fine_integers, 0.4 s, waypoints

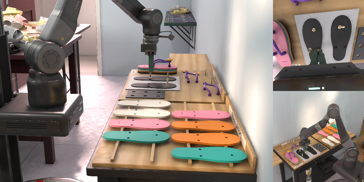R 444 273 67, 0 0 -100, 0 -100 0, 4. Base. Camera 531 -1320 459, -9 95 -30, 100 9 -1
44429,27323,6656,31384,-64,-73,435,0,0,0

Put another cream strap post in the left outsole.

44442,27303,5430,31386,-64,-74,34,4,-6,2
